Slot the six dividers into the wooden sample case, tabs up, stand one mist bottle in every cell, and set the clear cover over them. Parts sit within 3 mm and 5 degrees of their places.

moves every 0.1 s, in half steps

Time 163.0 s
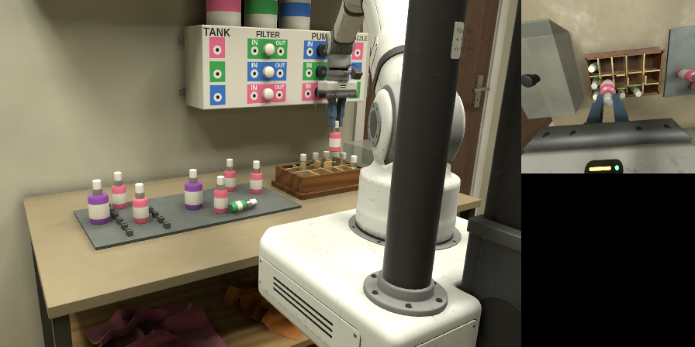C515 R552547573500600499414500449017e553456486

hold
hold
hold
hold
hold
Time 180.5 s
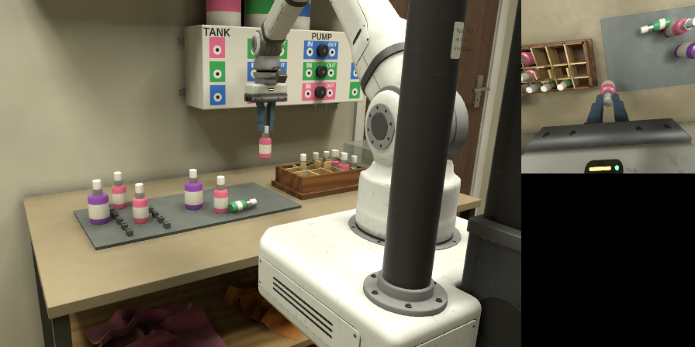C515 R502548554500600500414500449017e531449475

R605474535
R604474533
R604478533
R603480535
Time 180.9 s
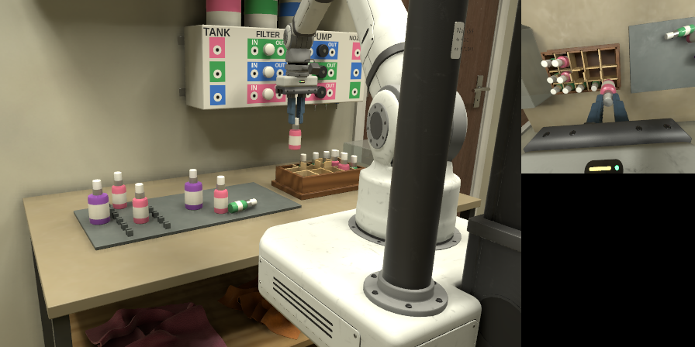C515 R523543561500600500414500449017e541448477

R598490534
R588500530
R563512520
R537518512500500500500
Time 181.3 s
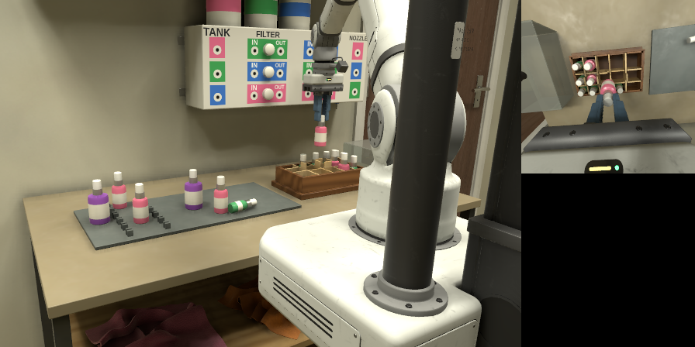C515 R541542568500600500414500449017e549450481

R516514505
R504506502
hold
hold
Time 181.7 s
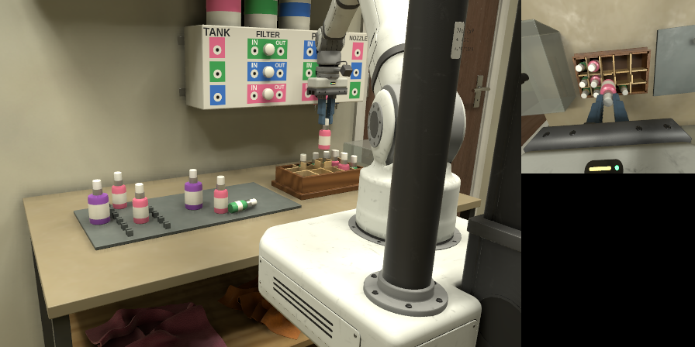C515 R543544568500600500414500449017e550451482

hold
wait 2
R500518500
R500536498498500498500
R500546498
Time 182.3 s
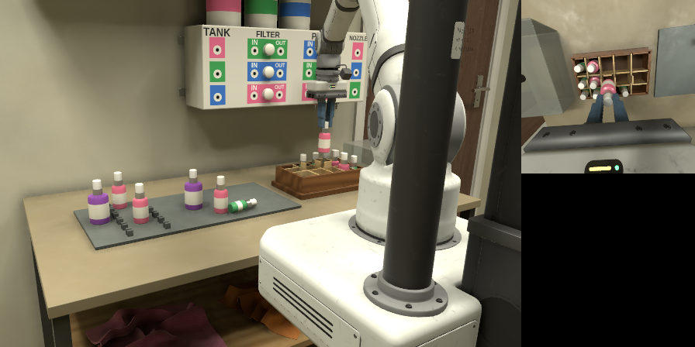C515 R543548568500600500414500449017e550453483

R500540500
R500532500
R500528500
R500526500
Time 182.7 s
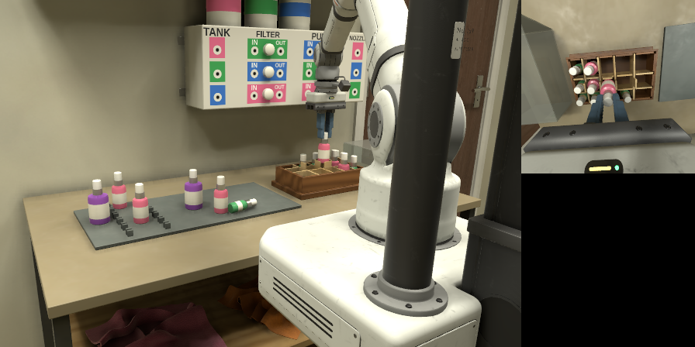C515 R543555568500600499414500449017e549455485

R500522500
R500522500
R500526498
R500530498
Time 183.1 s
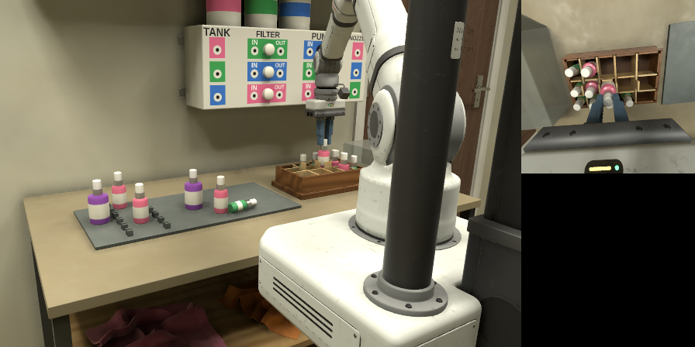C515 R543560568501600499414500449017e549457487

R500530500
R500528500
R502526500
R502522500
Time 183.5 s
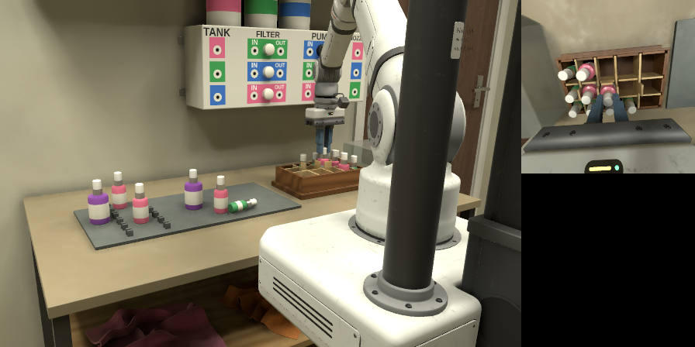C515 R543567568501600499414500449017e549460489

R500518500
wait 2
R500502500
hold
R500502500500500500510
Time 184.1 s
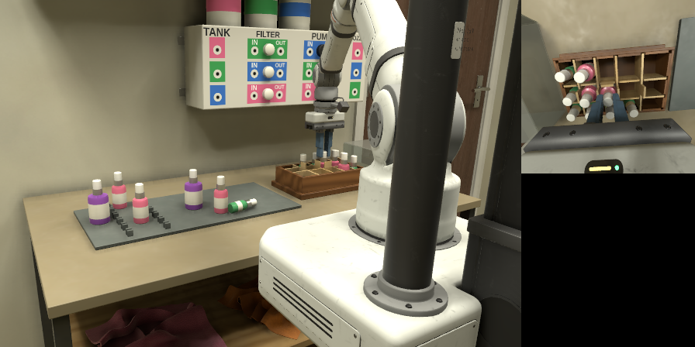C515 R543569568501600499414500449017e549461490

R500502500500500500508
hold
hold
hold
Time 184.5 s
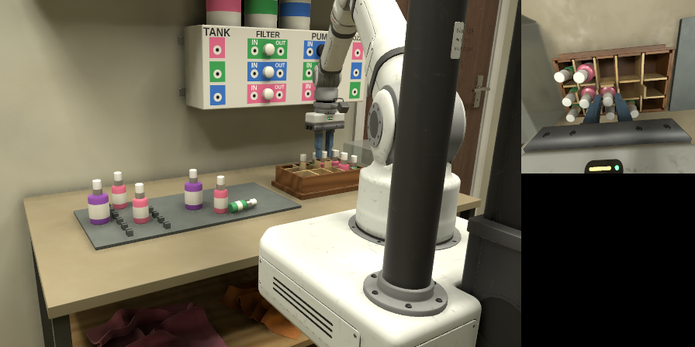C515 R543569568501600499414500449025e549461490

hold
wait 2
R500476500
R498454498500500500509
R489440487498504502500
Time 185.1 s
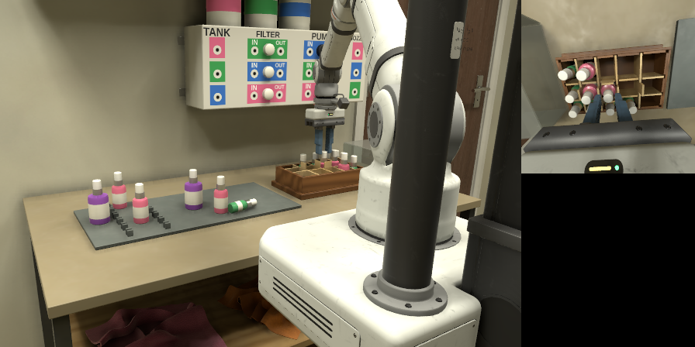C515 R543565568501600499414500449025e549459488

R476444472496512504500
R454462447491526509500
R435482426483542515500
R428504417477552518500
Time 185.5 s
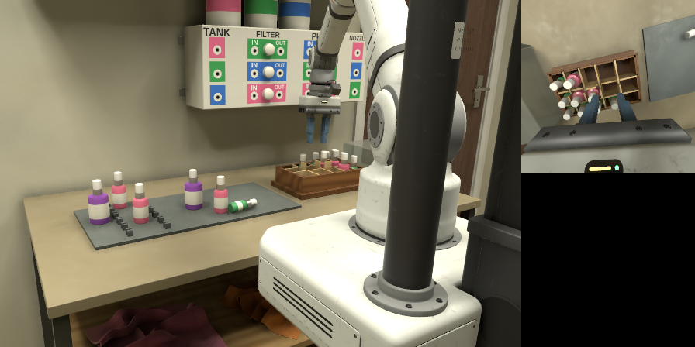C515 R534557558494600494407492464034e547452482

R431518420473558518500
R433524424469558516500
R435524428467558514500
R437522428463556512500
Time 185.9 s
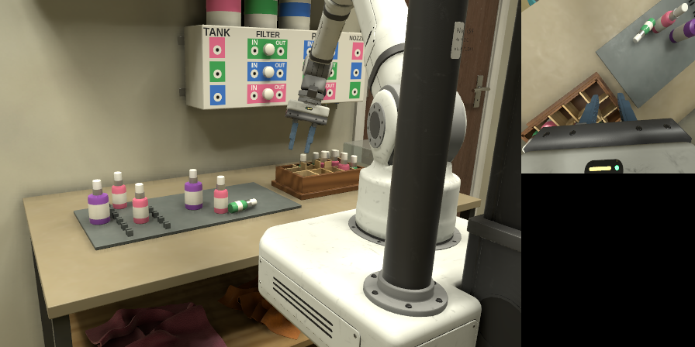C515 R521561543478595479403479506034e545450480

R439522428461556511500
R439520428460554509500
R437522428458552507500
R433524424456550503500
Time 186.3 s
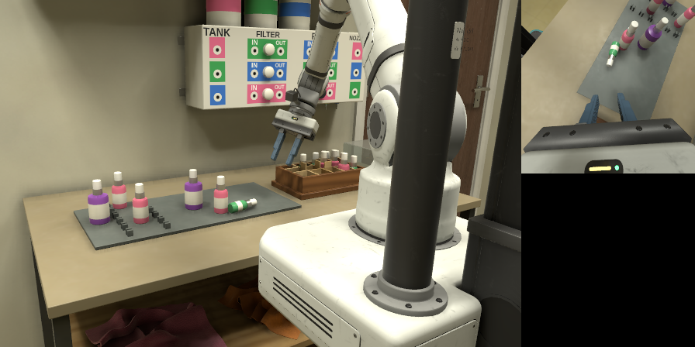C515 R508565528462586465414481548034e543451481

R431530422456546503500
R433536424462538501500
R443542434470528500500
R461540454482516501500
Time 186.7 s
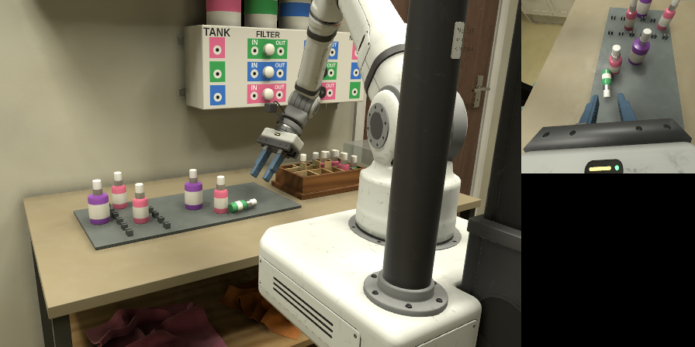C515 R495572513451575456431498573034e537455483

R478534473492506501500
R491520489
hold
hold
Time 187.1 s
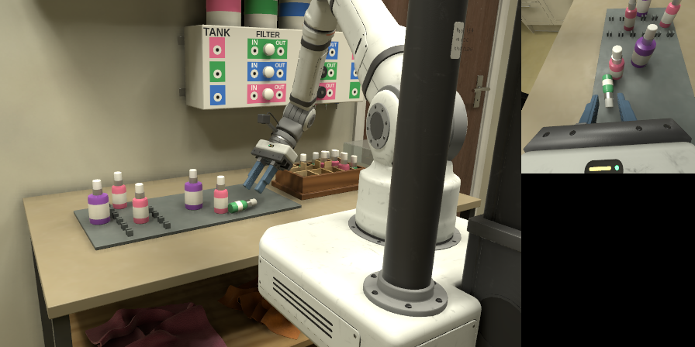C515 R492577509449573454433500575034e535458485

hold
hold
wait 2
R500520500
R500542500
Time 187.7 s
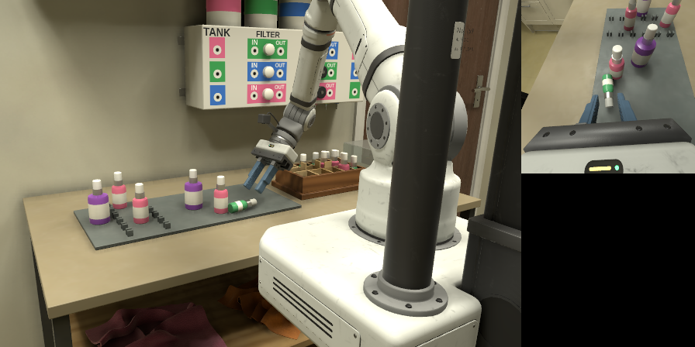C515 R492578510449573455433500574034e535458486

R500552500
R502544500
R502526500
hold
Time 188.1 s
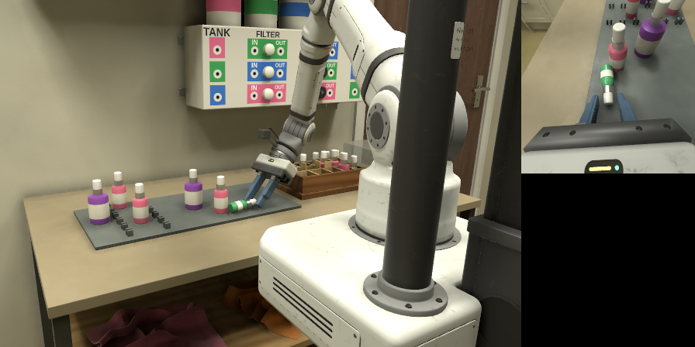C515 R492587510449573454433500574034e534464490

hold
R500500500500500500466
hold
hold
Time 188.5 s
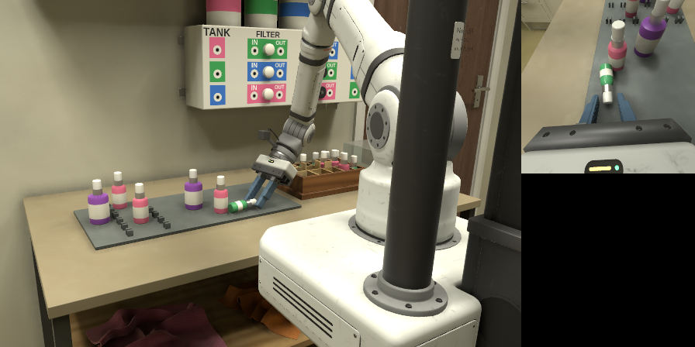C515 R492587510449573454433500574034e534465490

hold
hold
hold
hold
hold
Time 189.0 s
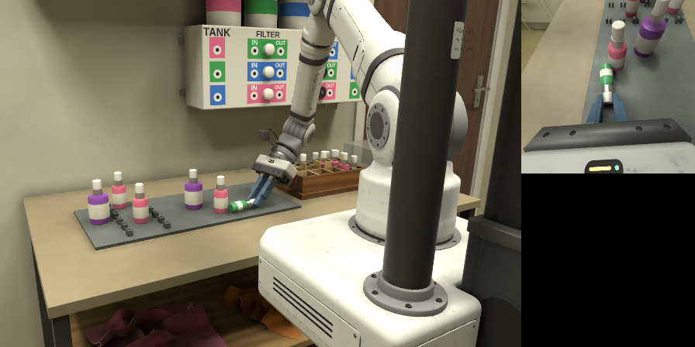C515 R492587510449573454433500574017e534465490

R504476502
R509452507
R518428523507502491500
R524420536515502479500
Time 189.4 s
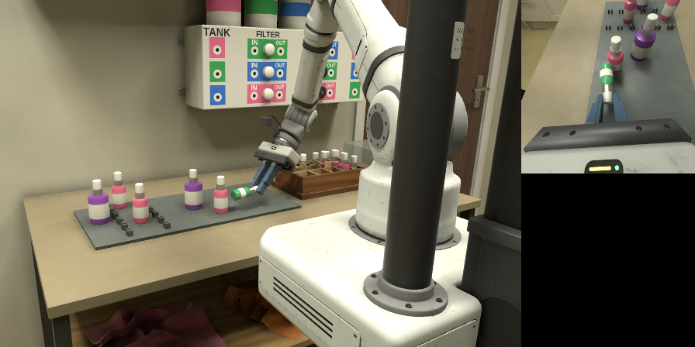C515 R495577513452576457434500575017e536459486

R525424544524504468500
R525440546528504462500
R525454548529504458500
R525462550531504456500
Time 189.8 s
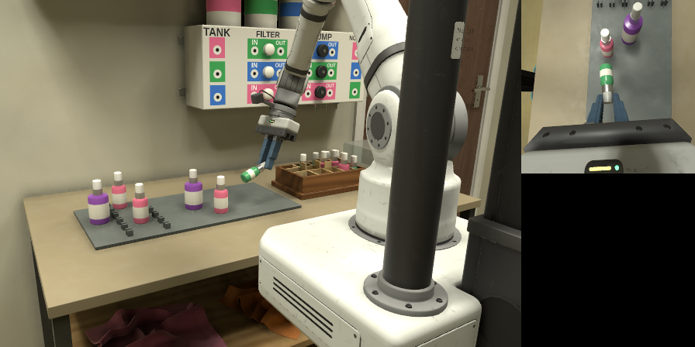C515 R500565522474593474437503577017e536447475

R525466550531506458500
R523470551531506458500
R526472552531506458500
R524474553531504456500
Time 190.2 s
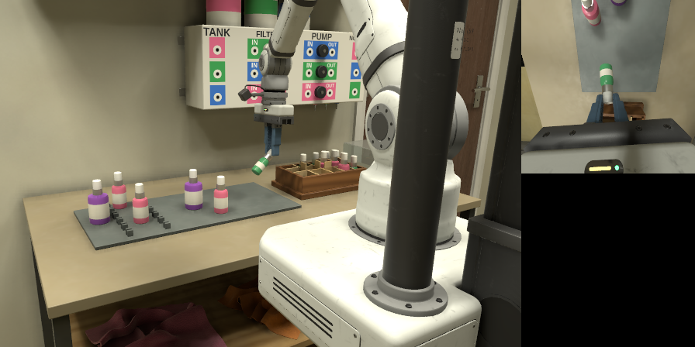C515 R505559533502600497441504581017e532442468

R526476552531504456500
R526478554531504458500
R526480556531506458500
R526482556531506458500
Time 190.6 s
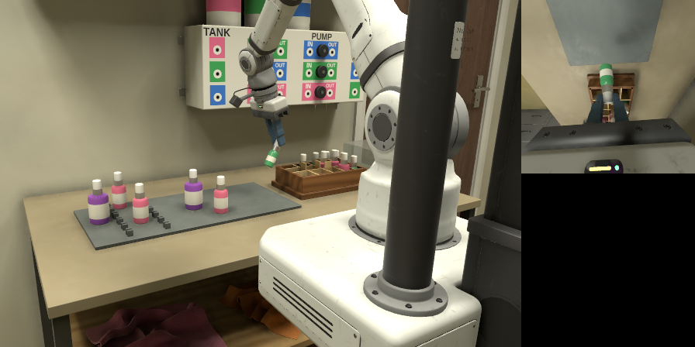C515 R510554544531593517445503583017e526443467

R526486560531504456500
R528490562531504456500
R528496566529504458500
R528502566526504464500
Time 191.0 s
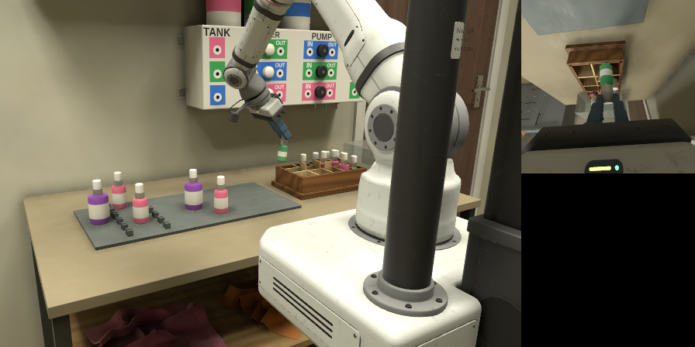C515 R514553555554578532448501585017e519450472

R524510557517504477500
R519516541507502489500
R512512523
hold
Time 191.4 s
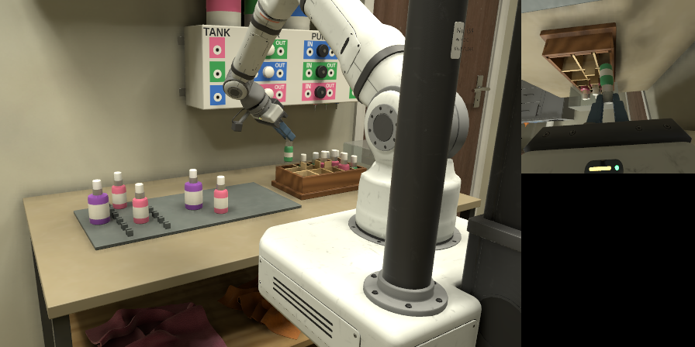C515 R518555565562569537449500586017e517458478

hold
hold
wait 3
R506506498
R510512495498500502500
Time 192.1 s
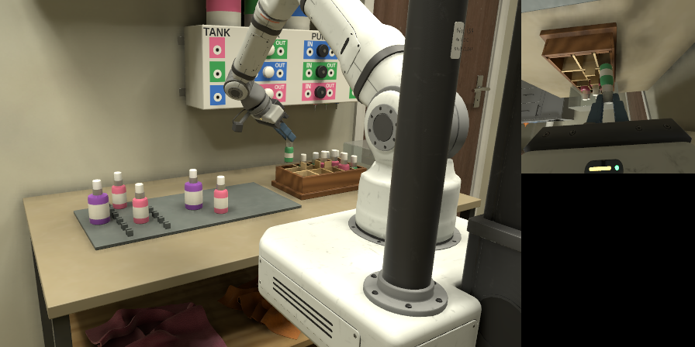C515 R519556564562569537449500586017e517458478

R508516495
R504514498
R500510498
hold
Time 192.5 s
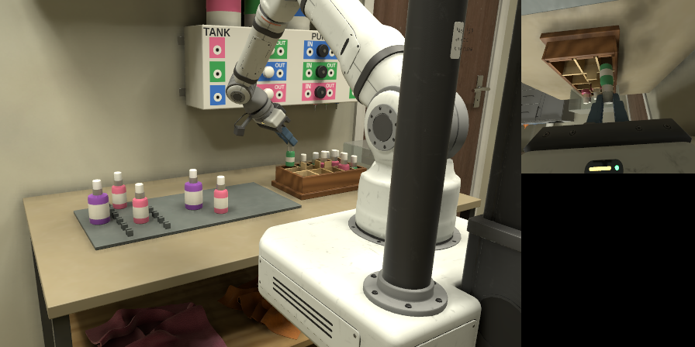C515 R520558564561570536449500586017e518458479

hold
R500500500
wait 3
R500508500
R502516502
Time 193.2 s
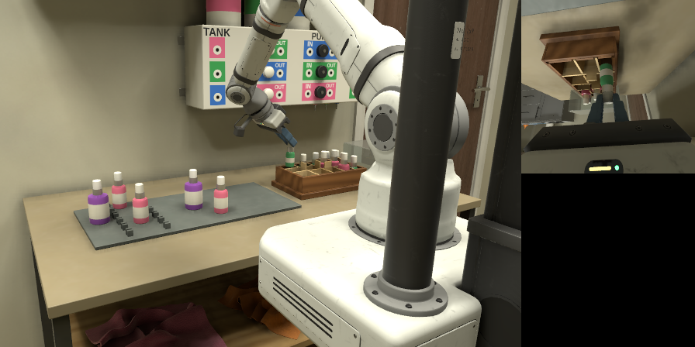C515 R520559564561570536449500586017e518459479

R502524502
R500524500
R500526498
R500528500
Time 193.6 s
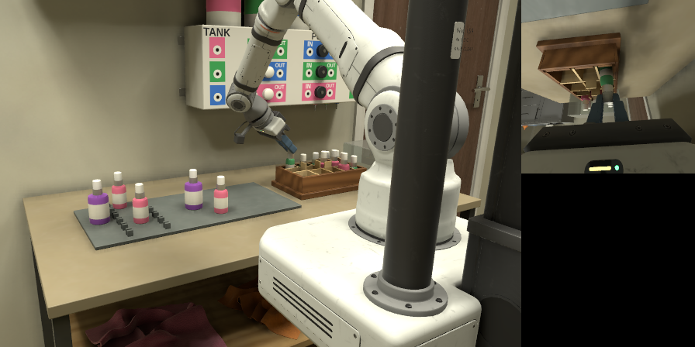C515 R520565564561570536449500586017e517461481

R500530500
R500528500
R500522500
R500518500
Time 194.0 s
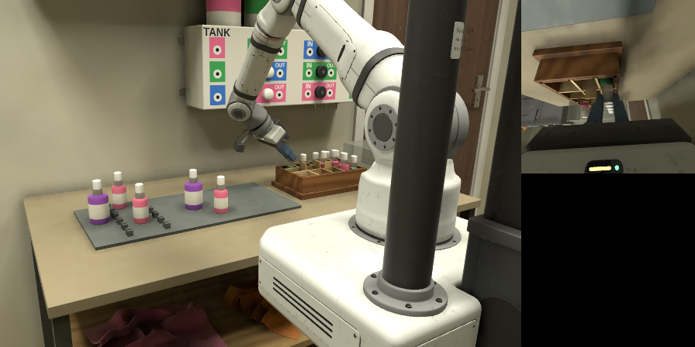C515 R520570564562570536449500586017e516465483

hold
R500506500500500502500
R500506500
hold
R500504500
R500500500
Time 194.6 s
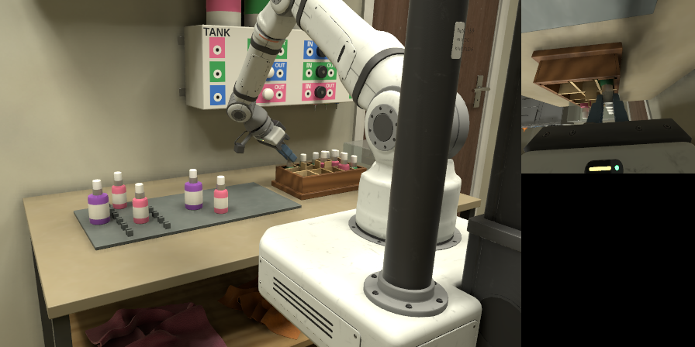C515 R520570564562570537449500586017e516465483

R498496500
R496494496
R494494494
R496500496
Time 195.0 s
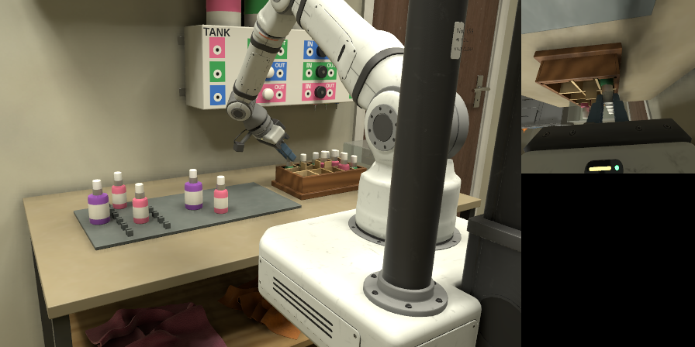C515 R519570564561570536449499586017e516464483

R498504500
R500504500
R500502500
hold
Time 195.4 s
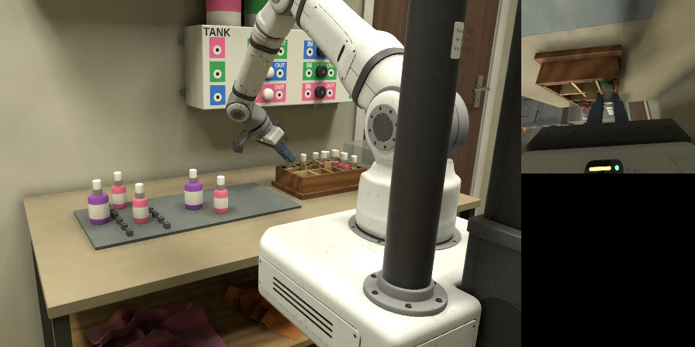C515 R519570564561570536449500586017e515465483

R500502500
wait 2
R500502500500500500510
R500502500500500500509
hold
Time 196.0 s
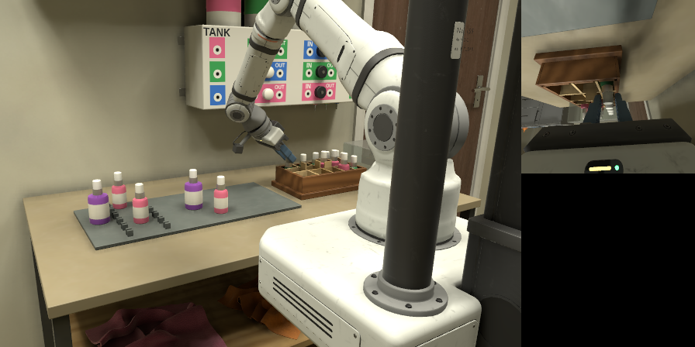C515 R519571564561570536449500586027e515465483

hold
hold
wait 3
R500498500500500500474
hold
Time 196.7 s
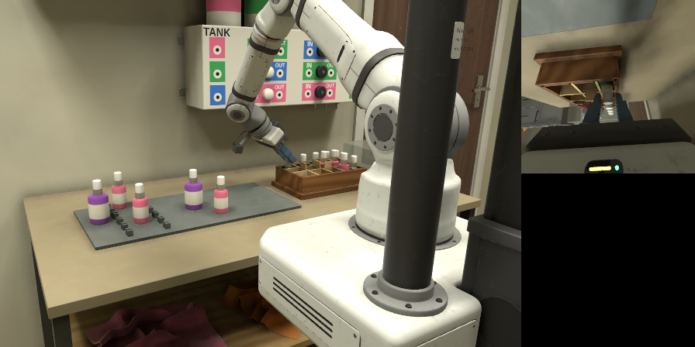C515 R519571564561570536449500586026e515465483

hold
hold
hold
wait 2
R500496500
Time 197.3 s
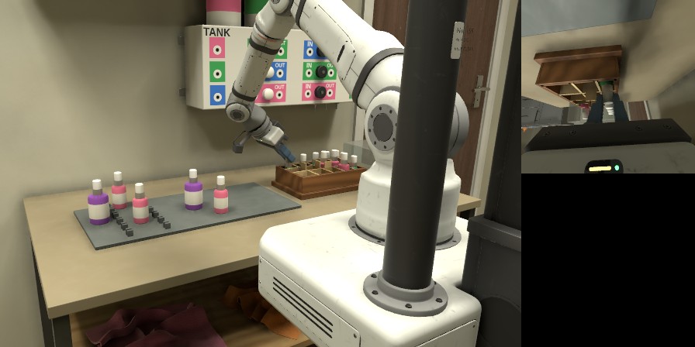C515 R519570564561570536449500586017e515465483

R502494500
R504494500
R504498500
R502502502
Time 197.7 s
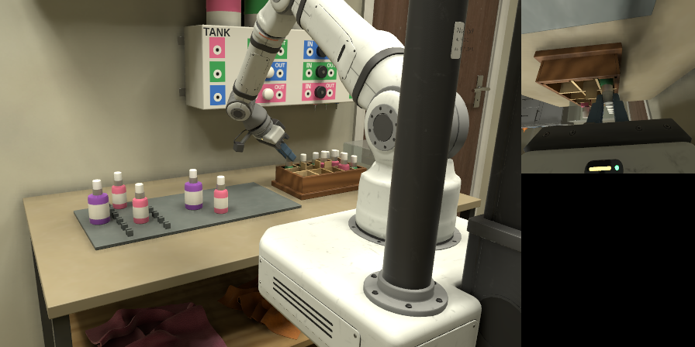C515 R519570564561570536449500586017e516465483

R500504500
R500504500
R500504500
R500502500
hold
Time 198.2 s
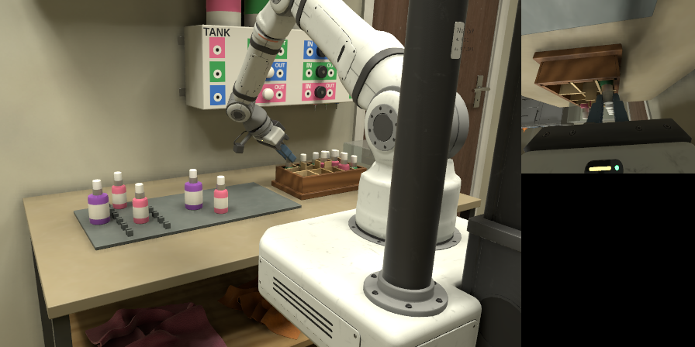C515 R519570564561570536449500586017e515465483

hold
R500500500500500500510
R500500500500500500509
hold
hold
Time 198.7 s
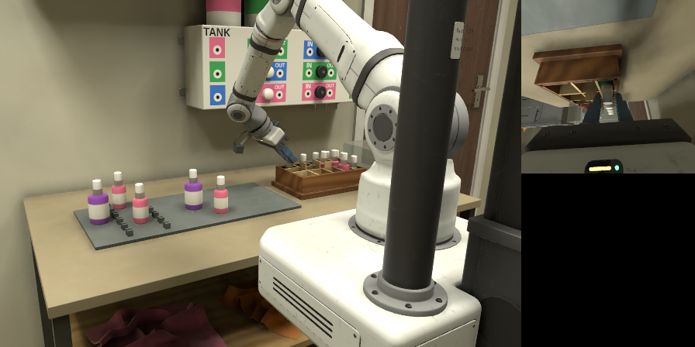C515 R519571564561570536449500586026e515465483

hold
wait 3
R500478500
R500456498500500500506
R493438488496498500500
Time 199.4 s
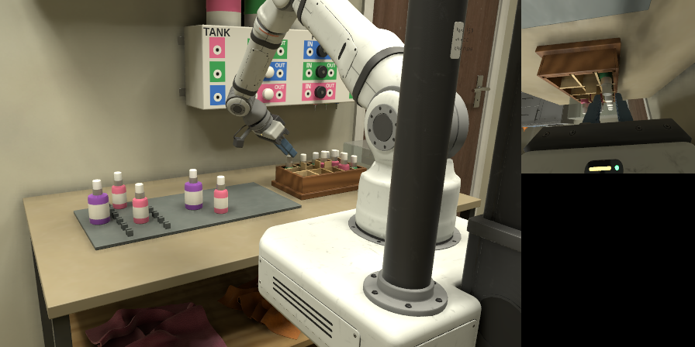C515 R519565564561570536449500586026e516463482

R484434475492492501500
R465444450480482503500
R451458429468472504500
R445478421458462505500
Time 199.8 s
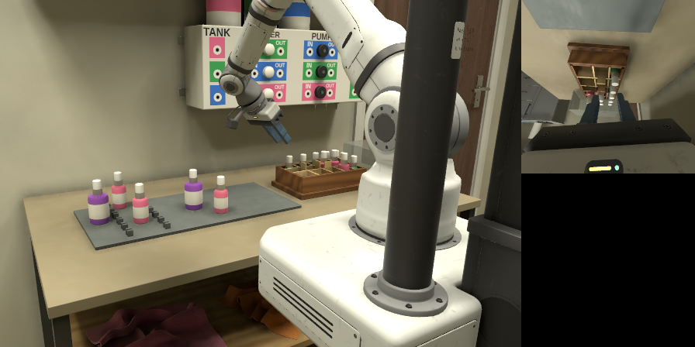C515 R511555553555577533437512577032e517452473

R445494423454456505500
R447506429454452509500
R449506431459450511500
R452506435461450511500
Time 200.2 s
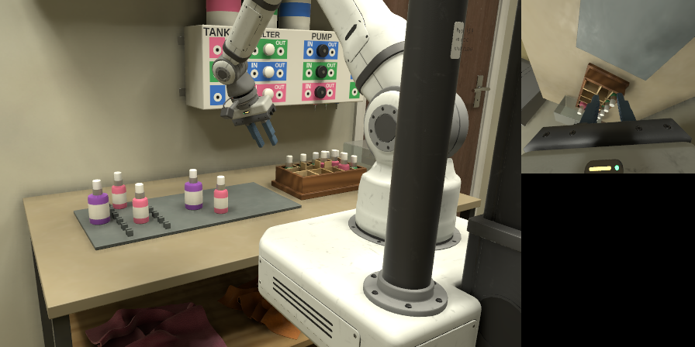C515 R501555538540588525414526545032e518445465

R452506435463448510500
R452506437465446514500
R454506437467446516500
R454504435469446516500
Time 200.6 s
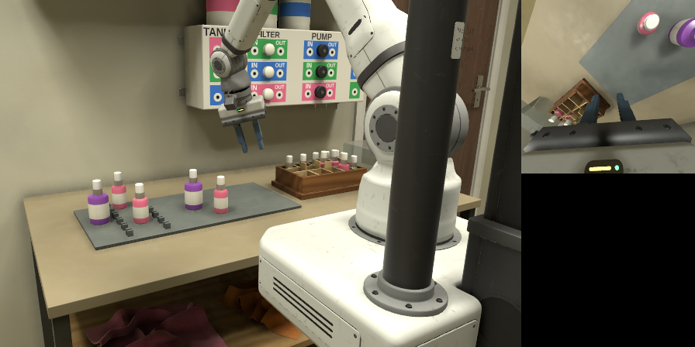C515 R491556525524596515403523504032e519441459

R449506431471444518500
R445506427475442520500
R445508421477444520500
R443516424483450519500
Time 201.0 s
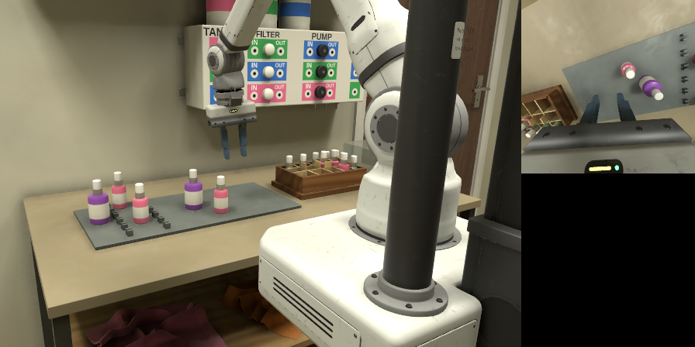C515 R480558510507600504408508463032e519437454

R447524429487460517500
R464530448491474511500
R480528469
R491518489
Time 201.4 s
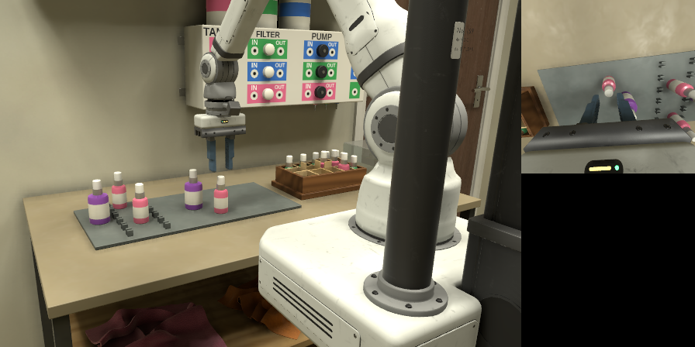C515 R473563501500600500414500449032e517438452

hold
hold
hold
hold
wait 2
